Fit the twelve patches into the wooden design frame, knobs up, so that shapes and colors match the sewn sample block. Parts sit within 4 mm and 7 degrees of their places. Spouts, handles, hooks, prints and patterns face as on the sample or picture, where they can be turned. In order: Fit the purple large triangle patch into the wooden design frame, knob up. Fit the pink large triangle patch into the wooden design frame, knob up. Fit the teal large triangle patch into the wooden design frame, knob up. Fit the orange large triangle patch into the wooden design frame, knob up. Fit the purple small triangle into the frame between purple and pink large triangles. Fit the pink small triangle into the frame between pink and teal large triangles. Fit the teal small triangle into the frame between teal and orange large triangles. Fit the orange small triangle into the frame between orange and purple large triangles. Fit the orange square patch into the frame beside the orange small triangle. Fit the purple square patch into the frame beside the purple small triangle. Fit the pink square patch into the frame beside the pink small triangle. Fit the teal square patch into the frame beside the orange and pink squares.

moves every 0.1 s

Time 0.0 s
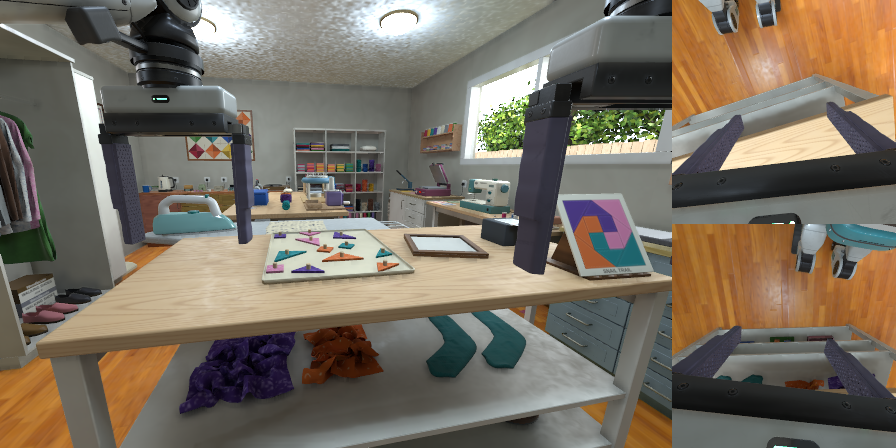C512 R560519302500600500400500498128e602486250 L456521329500600500400500498128e434484264 E500512

hold
R500498500 L500498500
R500494500e500494500 L500494500e500494500
R500488500e501487500 L500488500e499486500
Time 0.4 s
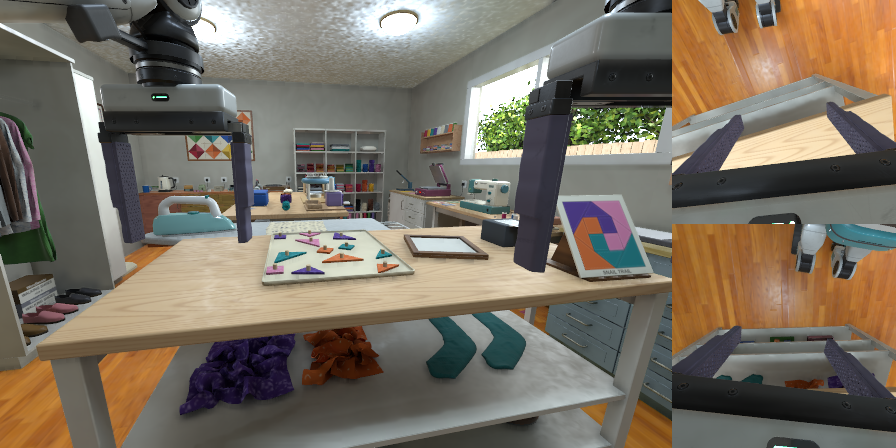C513 R560518302500600500400500498128e602487250 L456521329500600500400500498128e435485264 E500512

R500482500e501481500 L500482500e499481500
R500477500e499479500 L500477500e501480501
R500475500e497478500 L500475500e503480502
R500476500e498479500 L500476500e503481502
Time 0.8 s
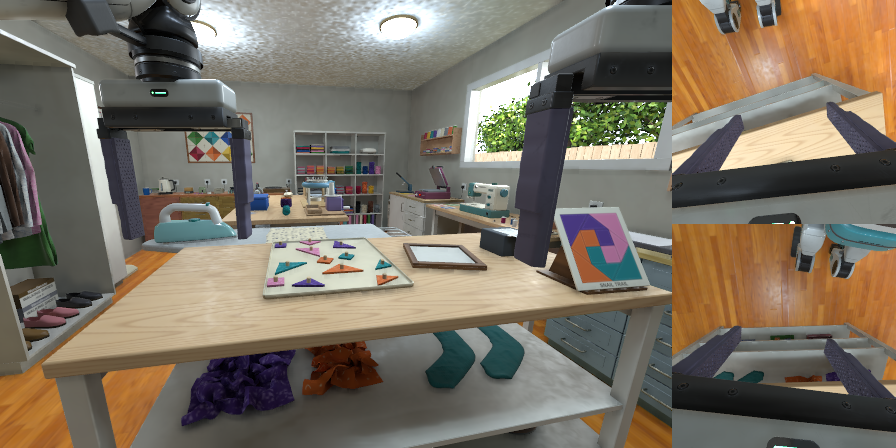C512 R560517302500600500400500499128e601487250 L456519329500600500400500498128e435486264 E500512

R500479500e499480500 L500479500e502481501
R500482500e501481500 L500482500e500480500
R500482500e501481500 L500482500e499480499
R500480500e500480500 L500480500e500480500
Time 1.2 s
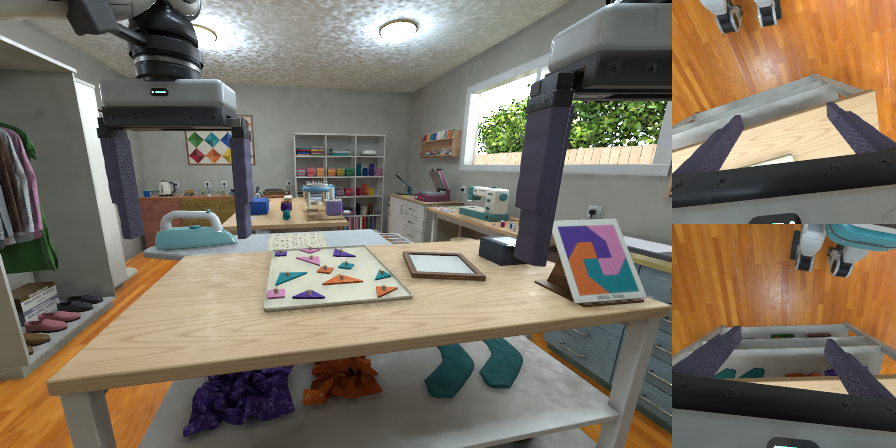C513 R560517302500600500400500498128e601486250 L455519329500600500400500498128e435486265 E500512

R500480500e500480500 L500479500e500480500
R500480500e500480500 L500480500e500480500
R500481500e500480500 L500481500e499480500
R500481500e500480500 L500481500e500480500
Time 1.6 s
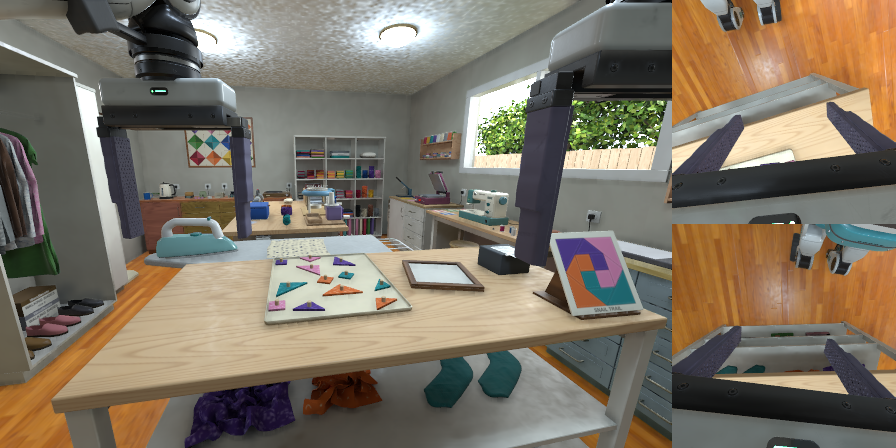C512 R560517302500600500400500498128e601486250 L455519329500600500400500498128e435486265 E500512

R500481500e500481500 L500481500e500480500
R500481500e501481500 L501481500e500480500
R500481500e501481500 L500481500e499480500
R500484500e502481500 L500484500e497479499
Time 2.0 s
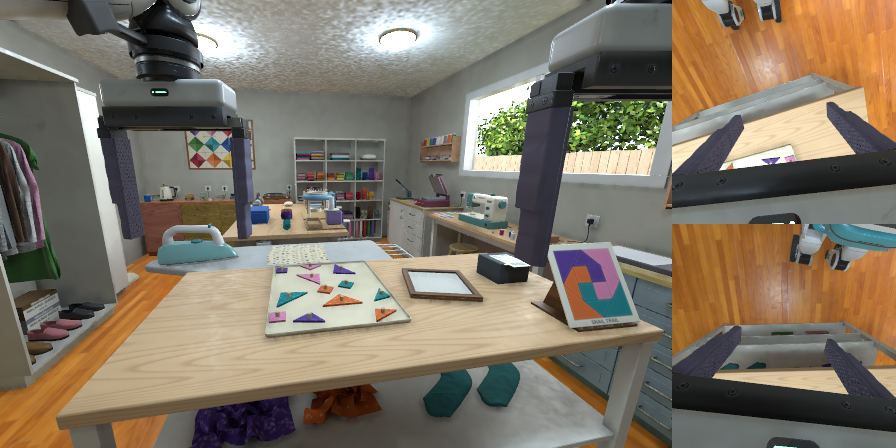C512 R560517302500600500400500498128e601487250 L456520329500600500400500498128e435486265 E500512

R500490500e503485500 L500490500e496482498
R500496500e502493500 L500495500e498491498
hold
hold
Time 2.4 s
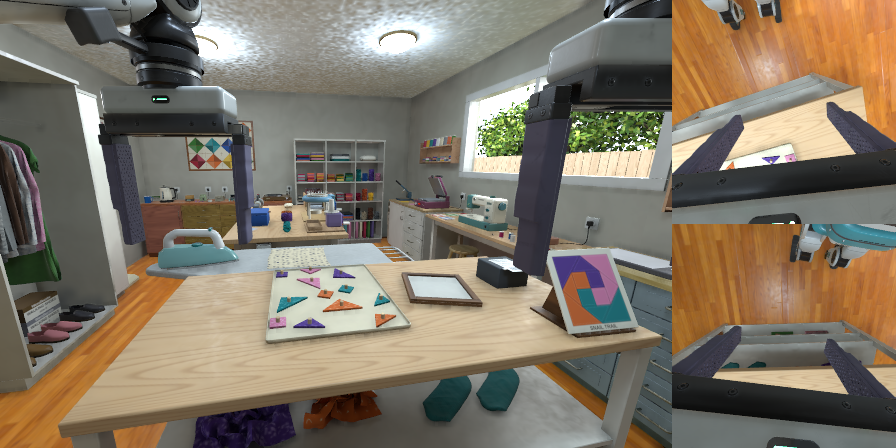C513 R560519302500600500400500499128e602486250 L456521329500600500400500498128e434484264 E500512

L500500500
R500499500
hold
R500500501
R501501503502501500500
R502501507504503500500
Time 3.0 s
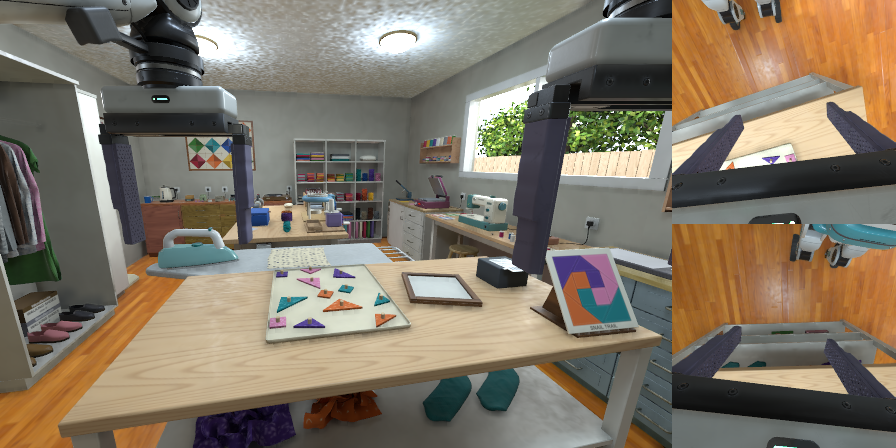C513 R560519302500600501400500499128e602486250 L456521329500600500400500498128e434484264 E500512

R502502512505505500500
R503503516507506500500
R505503520509507499500
R507503523511508499500e502498492
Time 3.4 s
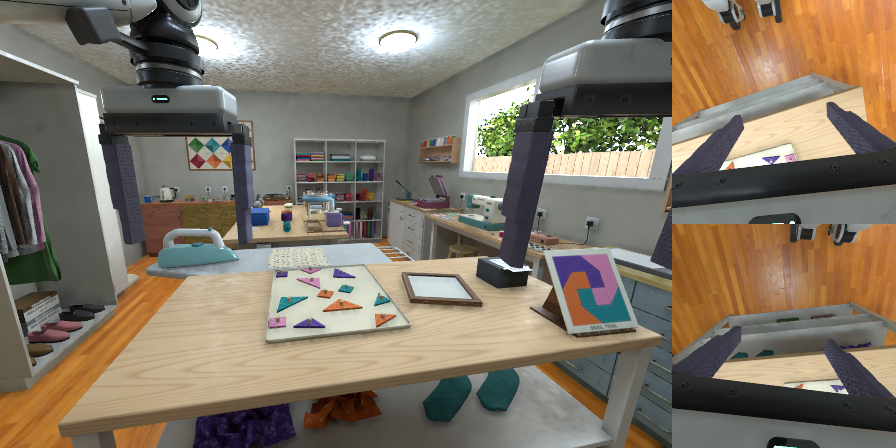C513 R562520309501599512400501508128e603486249 L456521329500600500400500498128e434484264 E500512

R508502527513509500500e503498491
R510501530515510500500e505499491
R512499533517510500500e506500491
R514497536518510500500e506500490
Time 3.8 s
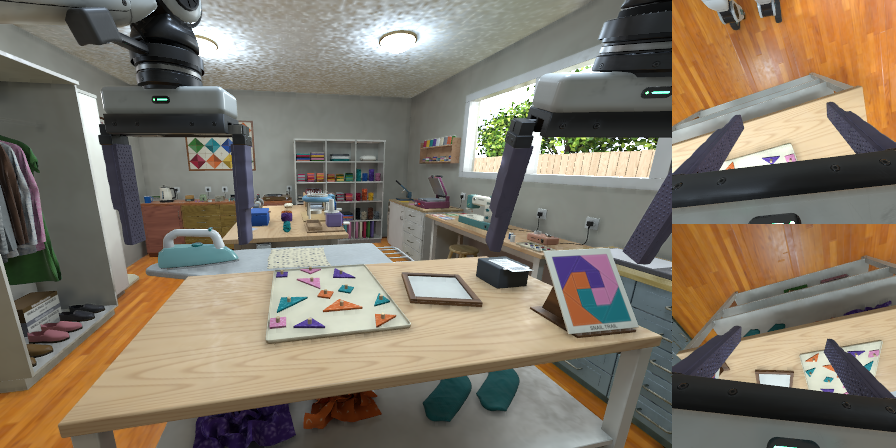C513 R566521323505594533403497523128e605486245 L456521329500600500400500498128e434484264 E500512

R516494538520509500500e506500489
R516491538521508501500e507501488
R516488538522507501500e507502487
R515485537523505501500e507502487
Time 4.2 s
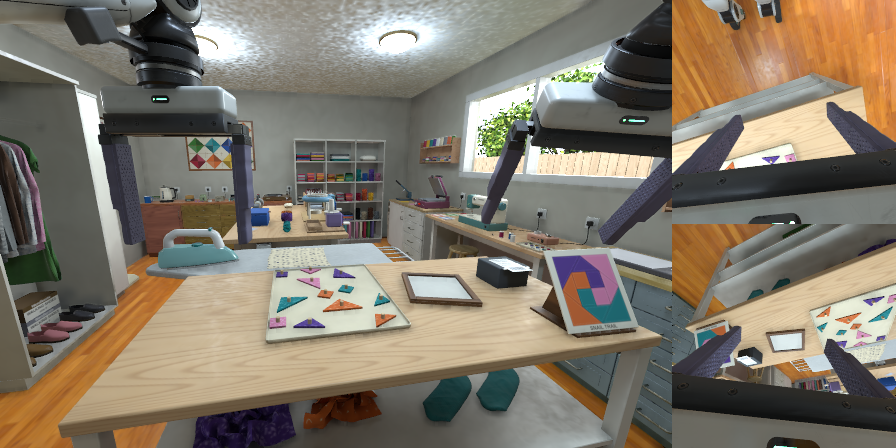C512 R573517340509580560406487532128e607486241 L456521329500600500400500498128e434484264 E500512

R513482534524503502500e508502486
R510479531524500502500e509502485
R505478527524497502500e509503485
R499479522523495503500e509504485
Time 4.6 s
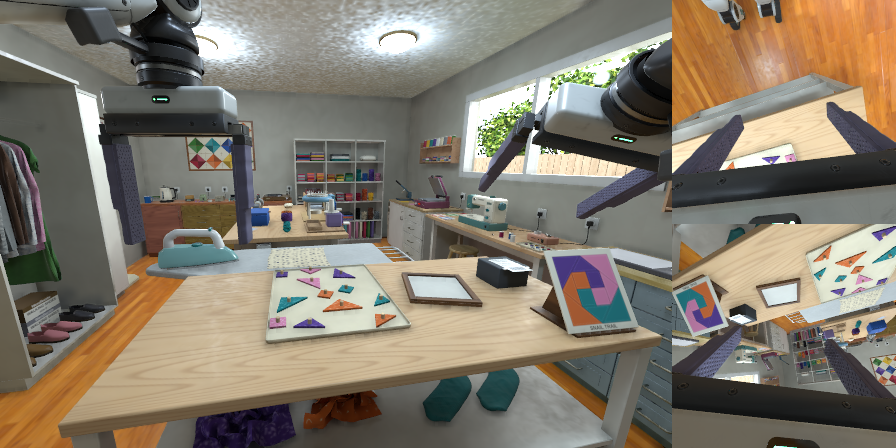C512 R577509354507554584407473525128e611487235 L456521329500600500400500498128e434484264 E500512

R492480516521491504500e509504485
R484482509520488504500e509505485
R477485502518485504500e509506486
R472489496515482503500e508506486
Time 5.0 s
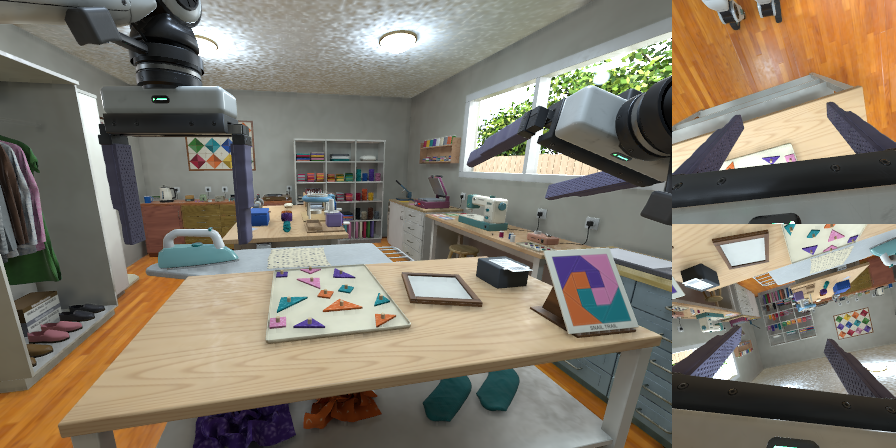C512 R570501358488526596407462499128e615489228 L456521329500600500400500498128e434484264 E500512

R470492490514479502500e508506487
R470495485513478499500e509507488
R476495483513478494500e508507491
R489495487515479485500e506507494
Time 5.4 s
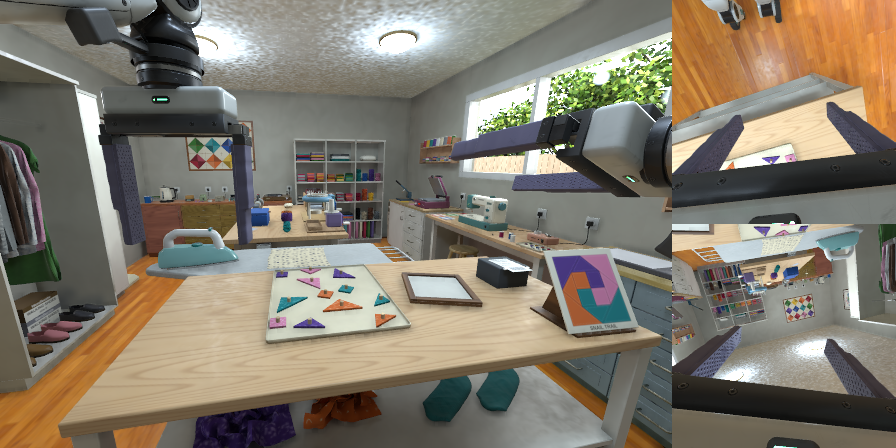C512 R558498352458508590413468462128e619492223 L456521329500600500400500498128e434484264 E500512

R507496495519483475500e504504498
R528500505521489466500e503503502
R546504512522494459500e503503505
R559511516520498455500e502502507
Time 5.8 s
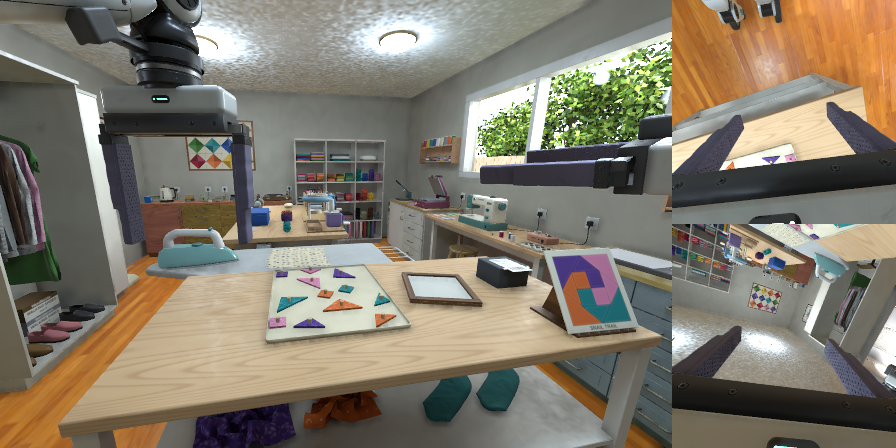C512 R569498354444506583421526444128e620494224 L456521329500600500400500498128e434484264 E500512

R567518516517501453500e501501507
R573524512513502452500e500501507
R577529507508501452500e500501507
R580532501503501452500e500500507
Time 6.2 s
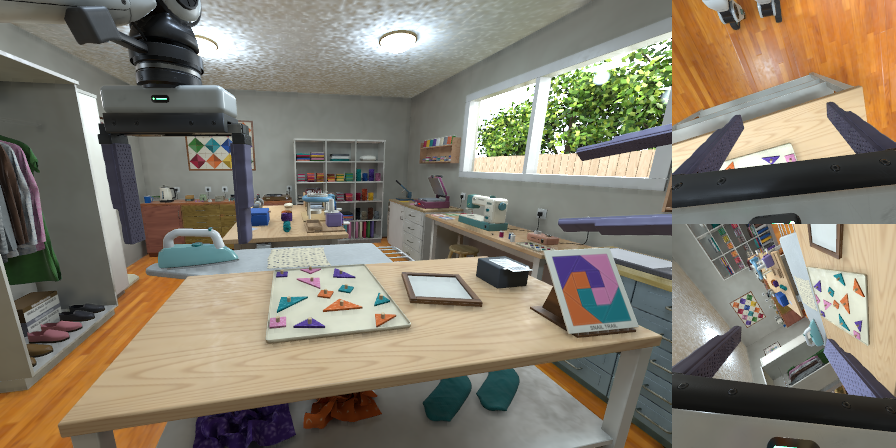C512 R601508359455526586464582456128e621495227 L456521329500600500400500498128e434484264 E500512

R583534494498501454500e499500506
R584533487494500457500e499500506
R584530480491500460500e499500506
R582527473489500463500e499500505
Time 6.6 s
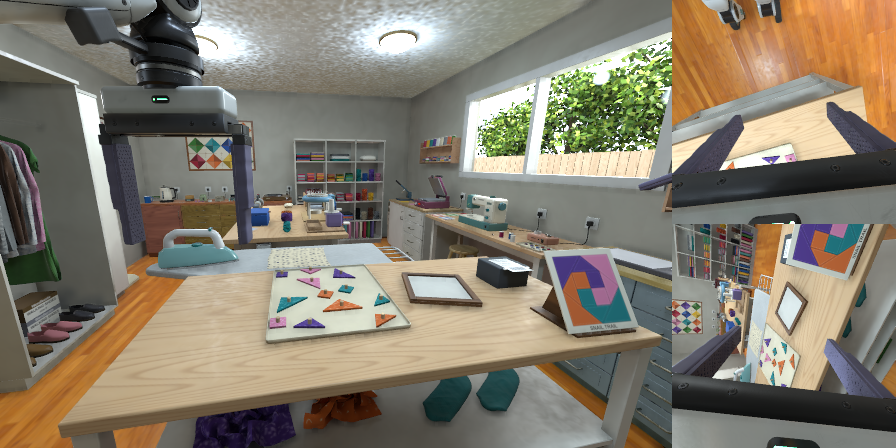C513 R639523354482554582523584451128e621496230 L456521329500600500400500498128e434484264 E500512

R579523467486500466500e499500504
R574518463484501469500e499499505
R568514460484501473500e498499504
R561509458484501477500e498500504
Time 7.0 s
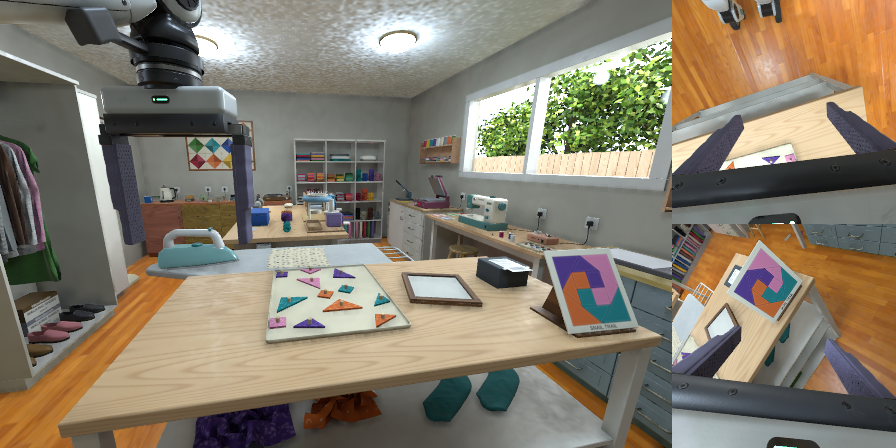C512 R673532338512572568557551436128e622496232 L456521329500600500400500498128e434484264 E500512

R553505458484502480500e500499504
R545502460484502483500e499499504
R538499464486502486500e499499504
R531498468488501489500e499500503
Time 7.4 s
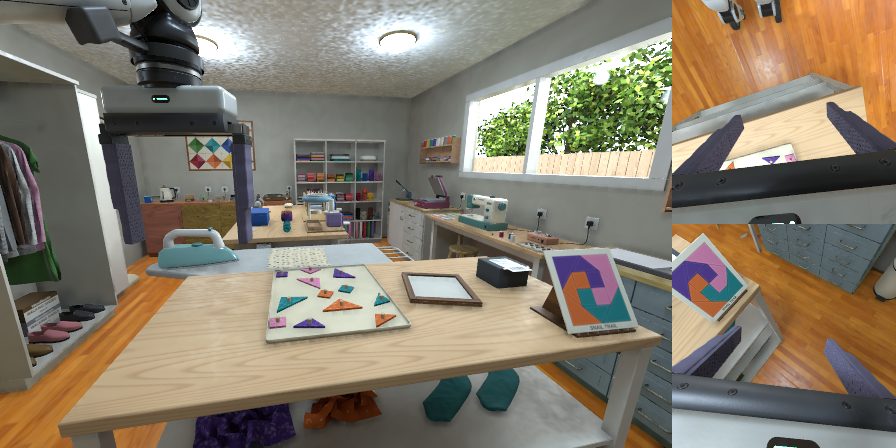C512 R694533320534580550565518426128e622497233 L456521329500600500400500498128e434484264 E500512

R525498472489501491500e500500503
R519498478492502493500
R513498485494501496500
R507498491496501498500
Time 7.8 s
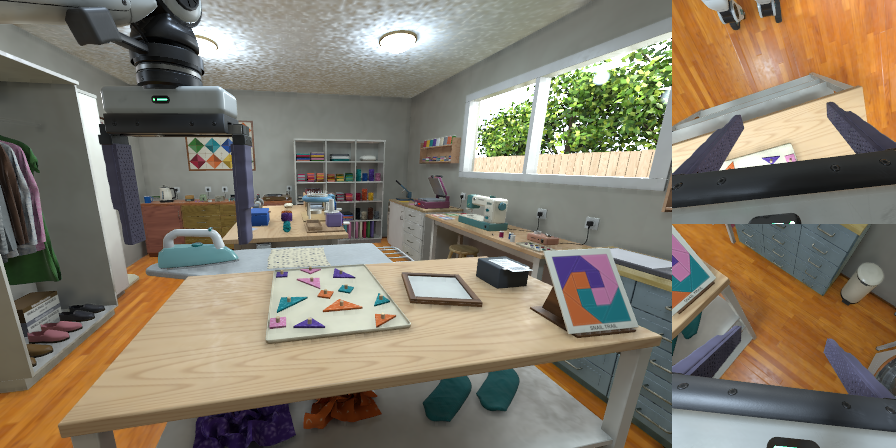C512 R703532310543582538565501424128e622497234 L456521329500600500400500498128e434484264 E500512

hold
R500500500500500499500
hold
hold
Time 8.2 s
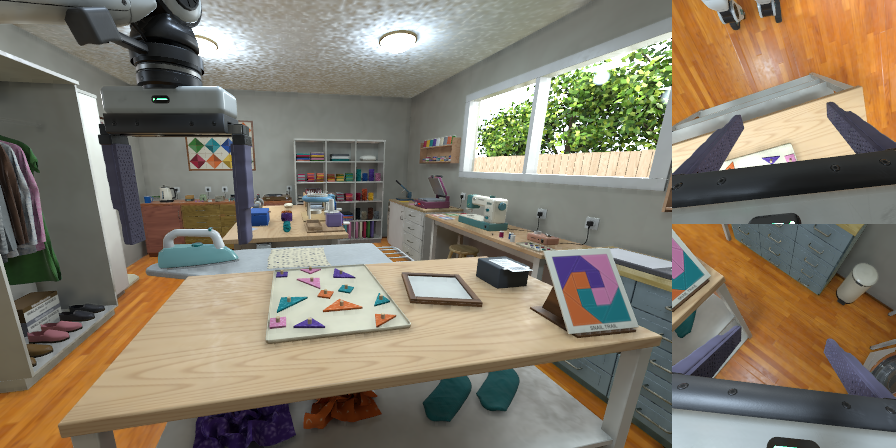C512 R704532309544582537565500424128e621497234 L456521329500600500400500498128e434484264 E500512

hold
B502500495
B505500486
B509500476
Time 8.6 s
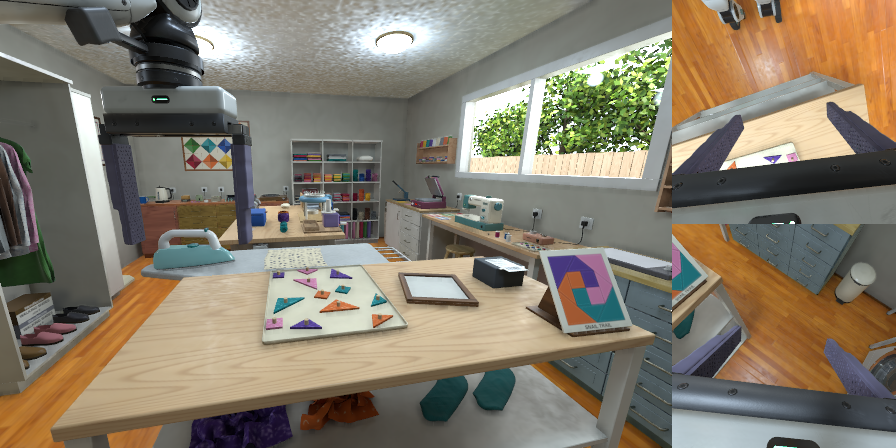C512 R704532309544582537565500424128e622497234 L456521329500600500400500498128e434484264 E500512

R501501500 L501500501 B513500466
R501501499 L501500501 B517499457
B521499448
B523499441
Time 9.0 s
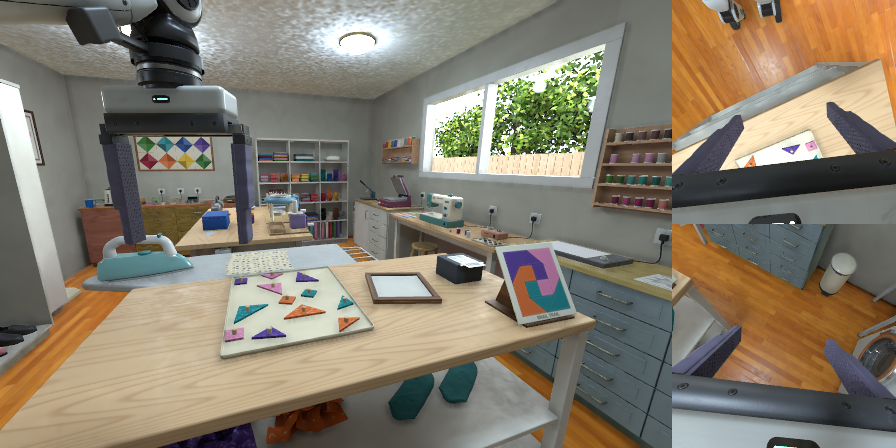C512 R704532308544581537565500424128e622497234 L456521329500600500400500498128e434485264 E500512

R501501500 L501500501 B525498435
L501500500 B527498430
R501500499 L502500500 B529498426
B530498423
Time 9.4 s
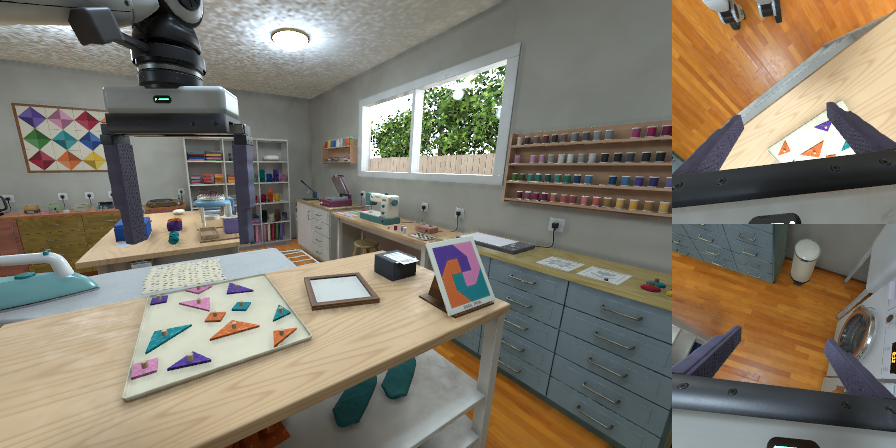C512 R704532308544582538565500424128e622497233 L456521329500600500400500498128e435485264 E500512

R500500500500501500500 B530498423
B529498423
B528498425
B528498429
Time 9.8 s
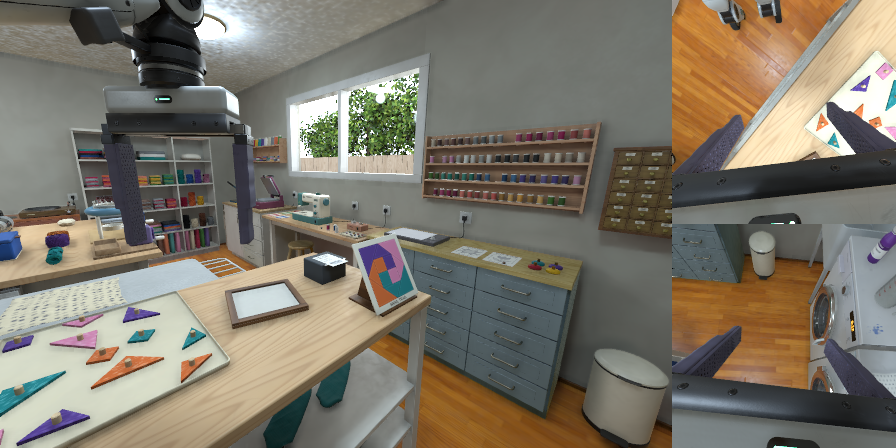C513 R704532308544581537564500423128e622497233 L456521329500600500400500498128e435485264 E500512

B526498433
B523499439
B521499446
B518499454
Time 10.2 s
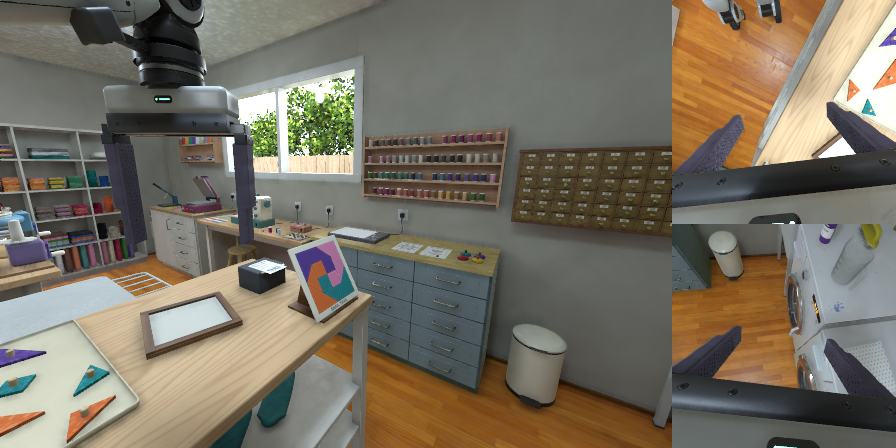C513 R704532308544582537564500423128e621497233 L456521329500600500400500498128e435485264 E500512

R499500501 L499500500 B514499463
R499500501 B510500473
R499499500 B507500483
R498499501500499500500 L498500499
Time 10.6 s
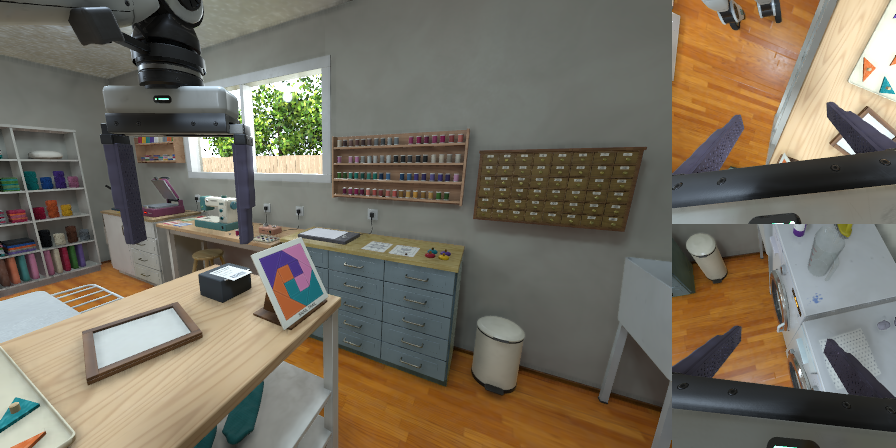C513 R704532309544582537564500423128e621496233 L456521329500600500400500498128e435485264 E500512

B507500506
R500500500 B518501521
R499500503 L499501502 B531501536
R498501507 B543502550
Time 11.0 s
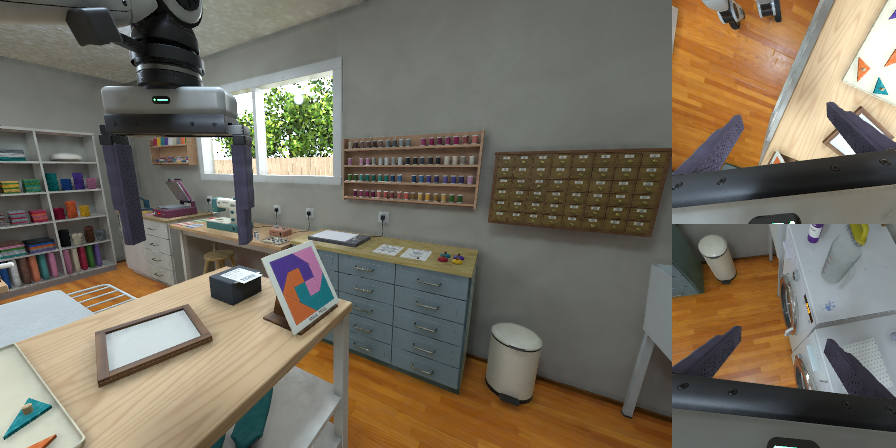C512 R704532309544581538565501424128e621497234 L456521329500600501400500498128e434485265 E500512

L498502503 B553503560
L498500501 B558503566
R499499502 B559503568
B558504567
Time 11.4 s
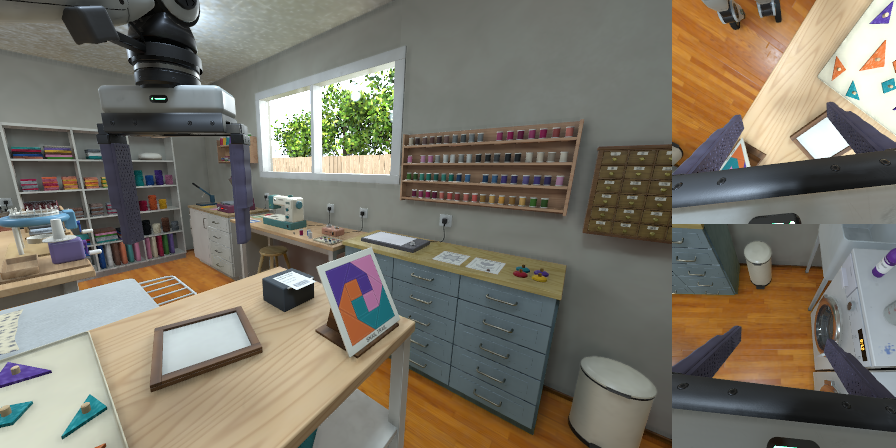C513 R704532310544582538565500424128e621497234 L455521329500600500400500498128e434484264 E500512

B554503562
L499500499 B546502553
R500499497 B535502541
B522501526
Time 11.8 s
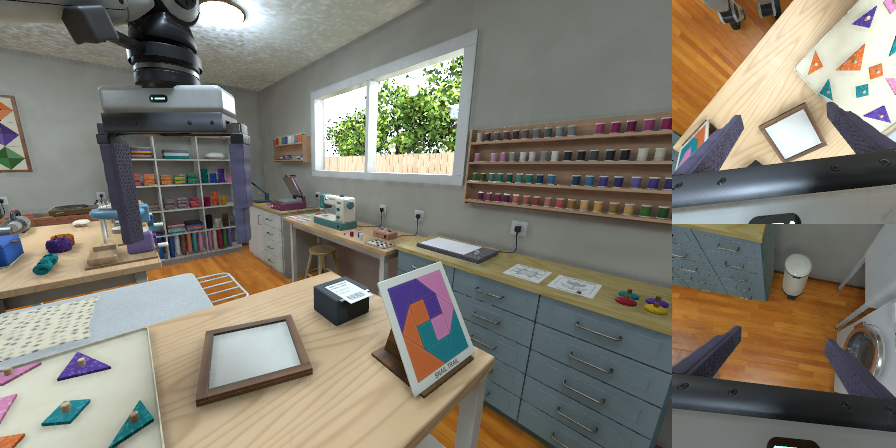C513 R704532309544582537565499424128e621496234 L455521329500600500400500498128e434484263 E500512

R501499495 L501498497 B509500511
R502500495 B501500504
B498500506
L500500500 B499500513
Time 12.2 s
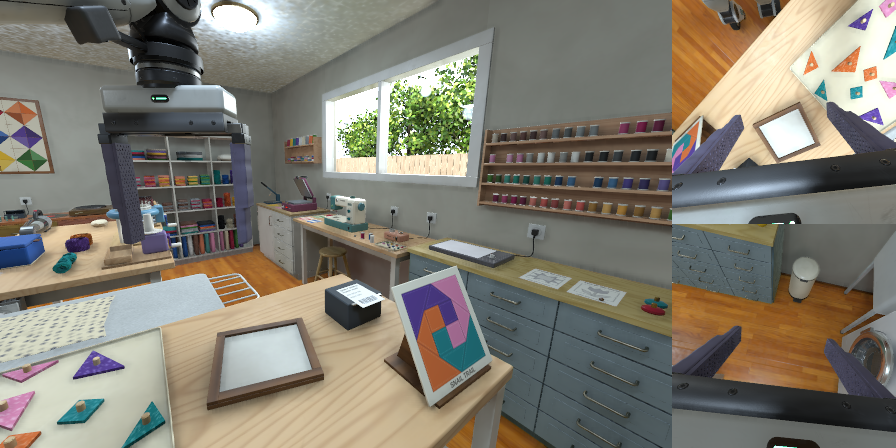C512 R704532309544582538565500424128e621497234 L455521329500600500400500498128e434485264 E500512

B500500519
B501500525
R500499501 B501500530
L500500499 B501500535
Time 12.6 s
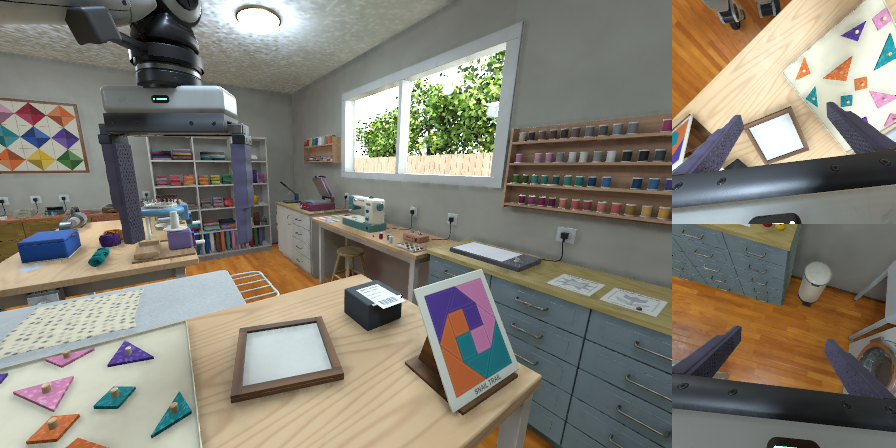C512 R704532309544582538565500424128e621497234 L455521329500600500400500498128e434485264 E500512

R499500501 B500500540
L499500500 B500500546
B500500550
L499500500 B500500554
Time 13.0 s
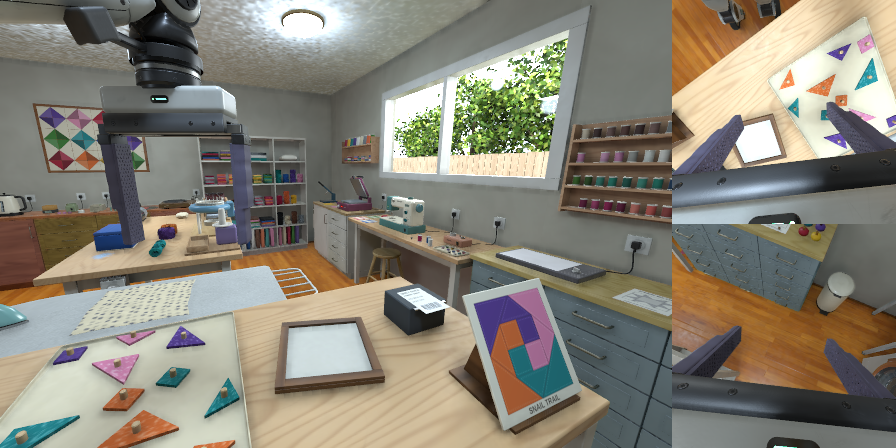C512 R704532309544582538565500424128e621497234 L455521329500600500400500498128e434484264 E500512

R500500501 B500500559
B500500563
B500500566
R499500500 B500500569
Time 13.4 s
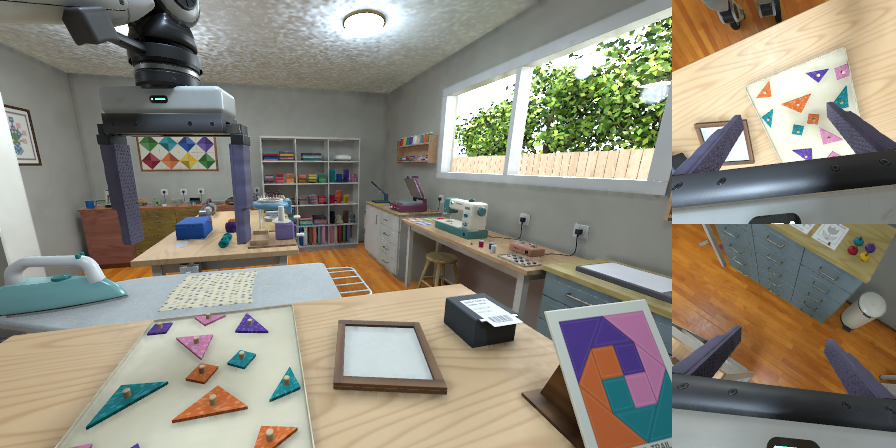C513 R704532310544582537565500424128e621497234 L455521329500600500400500498128e434484264 E500512

B500500573
B500500575
R500499501 L499500499 B500500577
B500500579
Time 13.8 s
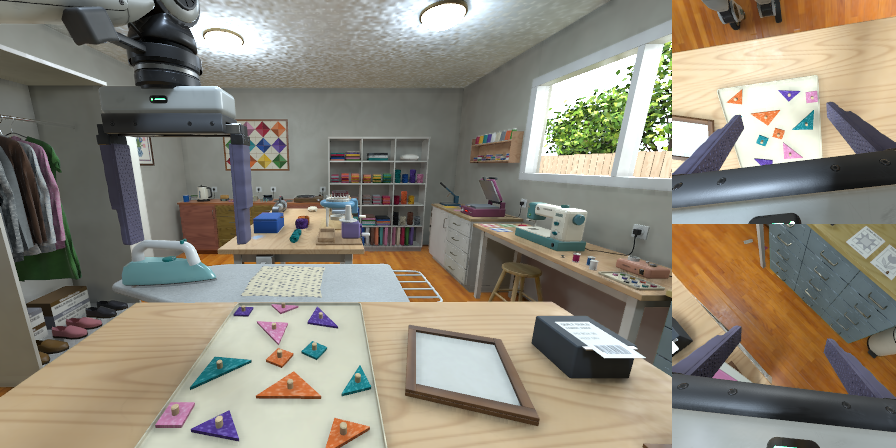C513 R704532310544582537565500424128e621497234 L455521329500600500400500498128e434484264 E500512

B500500581
B500500582
B500500583
B500500583
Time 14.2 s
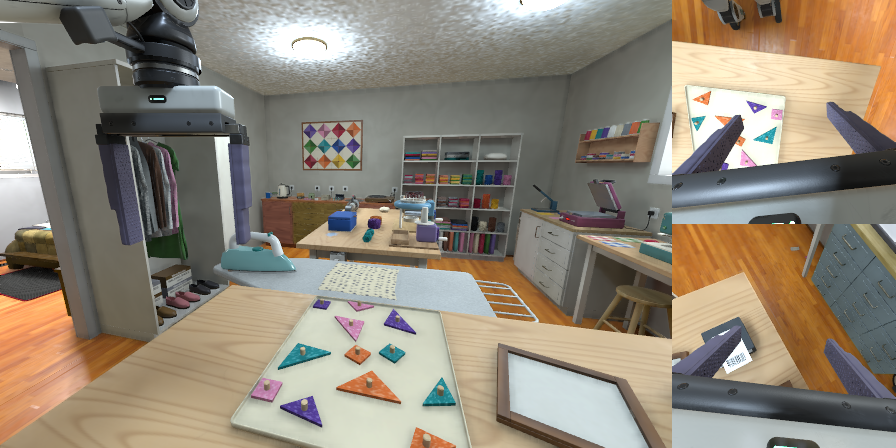C513 R704532310544582537565500424128e621497235 L455521329500600500400500498128e433484263 E500512

B500500583
B500500583
B500500582
B500500581
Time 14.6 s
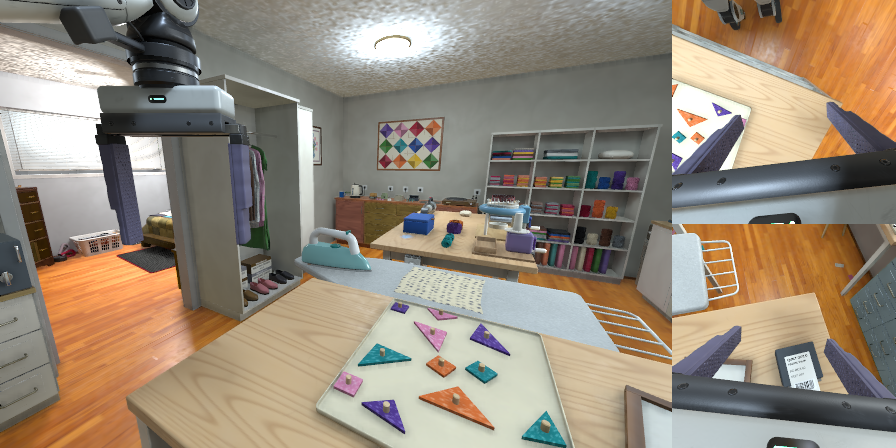C513 R704532310544582537565500424128e621497235 L455521329500600500400500498128e433484263 E500512

B500500579
B500500577
B500500575
B500500572
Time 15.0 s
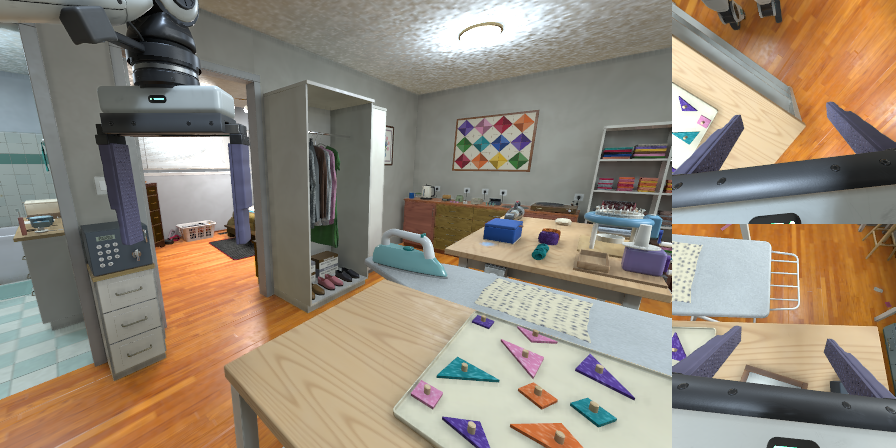C513 R704532310544582537565500424128e621497235 L455521329500600500400500498128e433484263 E500512

B500500569
R500500499 B500500566
B500500562
B500500558
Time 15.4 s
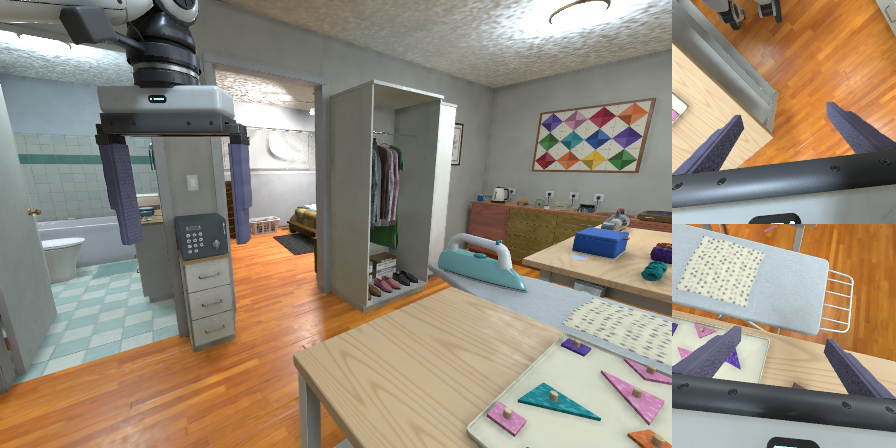C513 R703532310544582537565500424128e621497234 L455521329500600500400500498128e433484263 E500512

L501500500 B500500554
B500500550
R501500499 B500500545
B500500540
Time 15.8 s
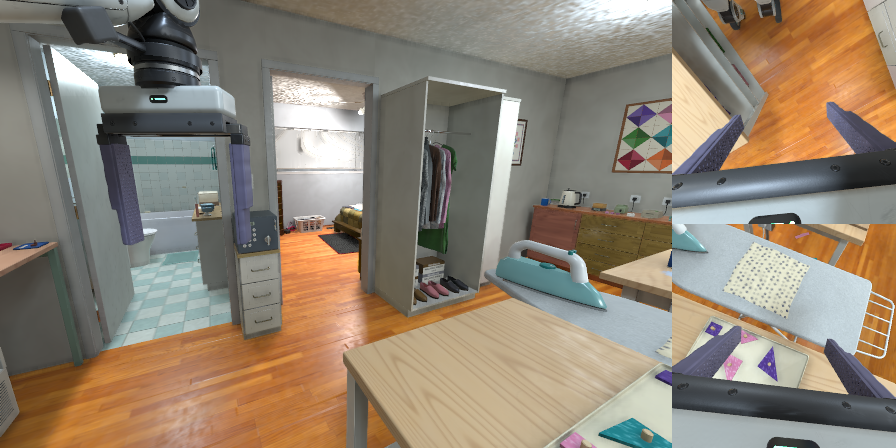C513 R704532309544582537565500424128e621497234 L455521329500600500400500498128e434484264 E500512

B500500535
B500500529
B500500524
R501500499 L501500501 B500500519
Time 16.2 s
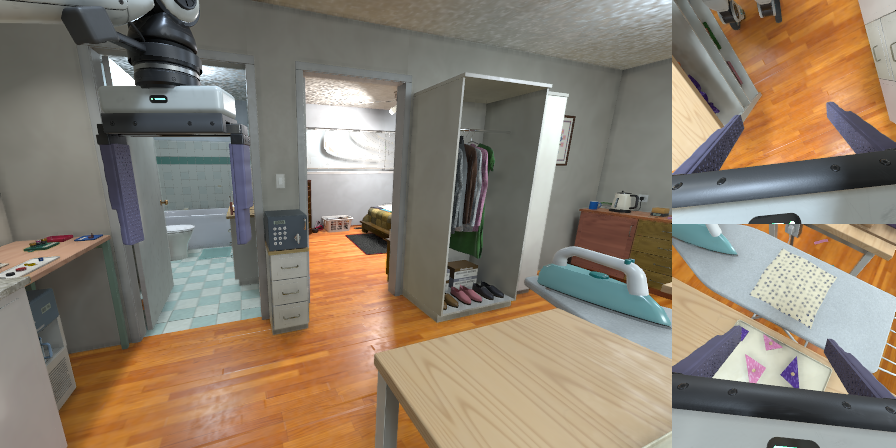C513 R704532309544582537565500424128e621497234 L455521329500600500400500498128e434484264 E500512

B500500513
R501500499 L501500500 B500500507
hold
hold
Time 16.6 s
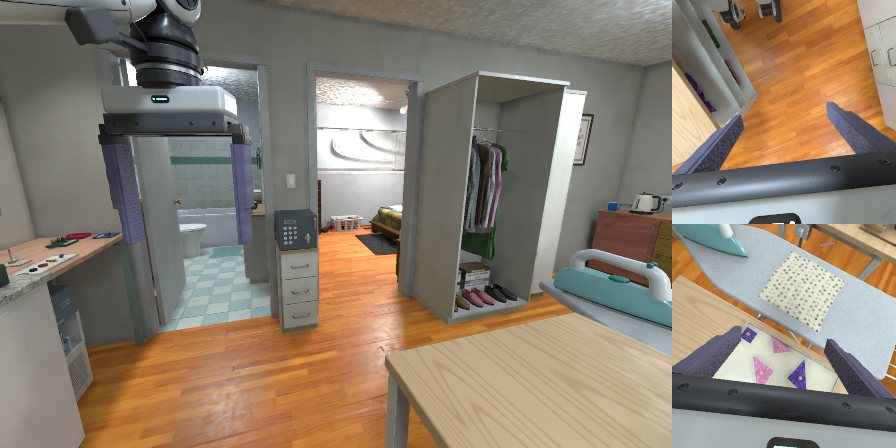C513 R704532309544582538565500424128e622497234 L456521329500600500400500498128e434485264 E500512

hold
hold
hold
E488503
E464509
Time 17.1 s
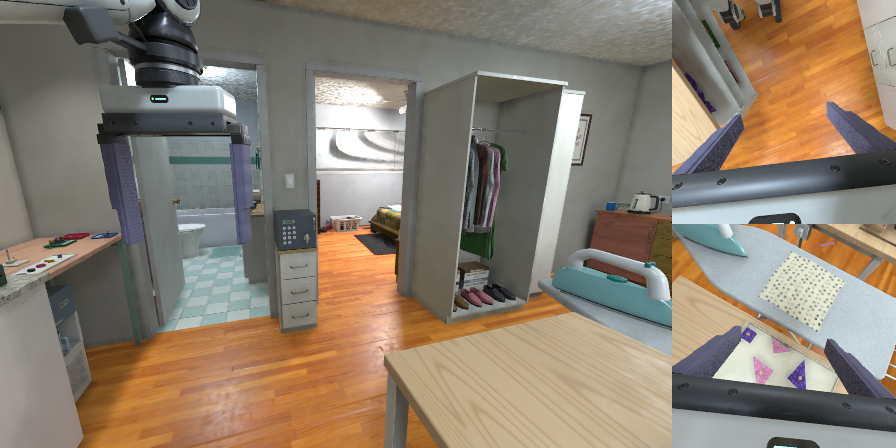C513 R703532311544582538566500425128e621497235 L454521329500600500400500497128e434484263 E499513

E432518
E401526
E376533
E360536
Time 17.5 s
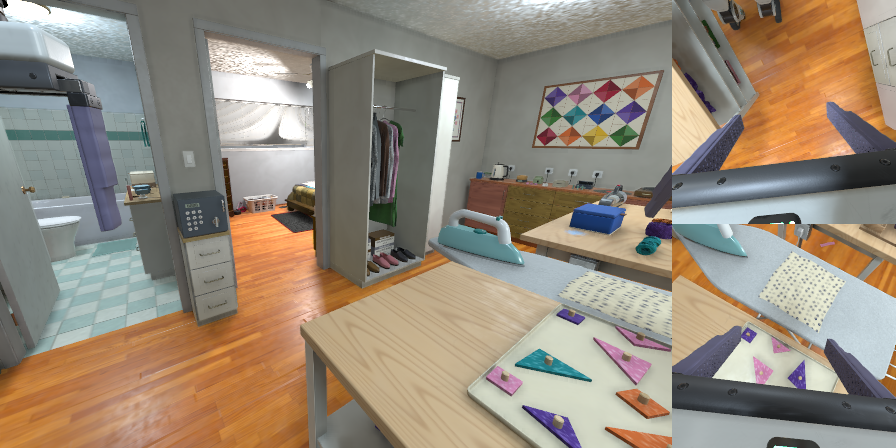C518 R657530379526582551589500454128e609494278 L420519304500600500408500460128e424482235 E477518

E356537
E364535
E383531
E411523
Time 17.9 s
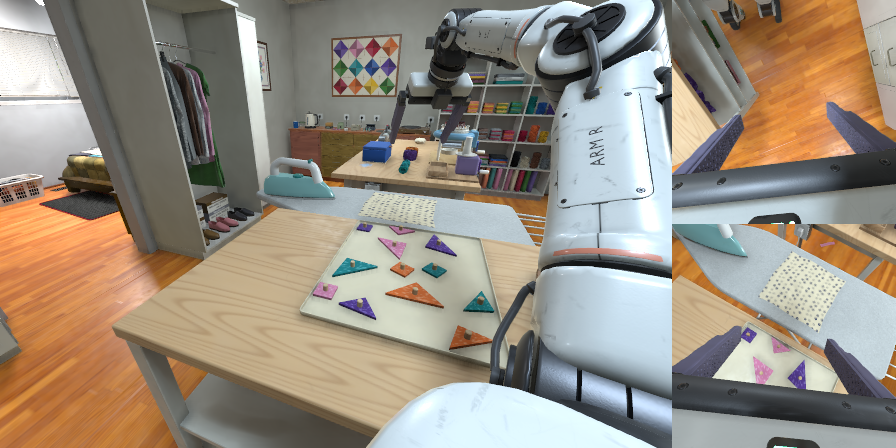C527 R542526440493582557599500513128e560490330 L390515243500600500447500415128e432478190 E443527

E446514
hold
hold
hold
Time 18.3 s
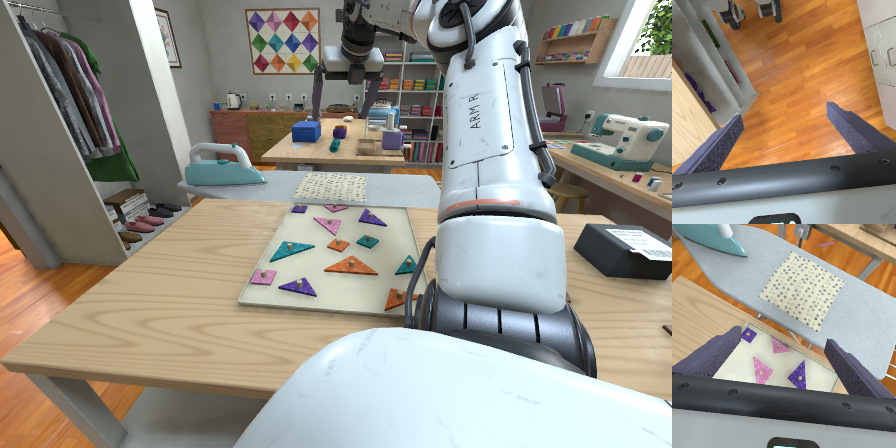C530 R502525444482582555595500531128e540489339 L388514222500600500464500407128e440477178 E432530

hold
hold
hold
R505505499499504500460
R511511498498508499460
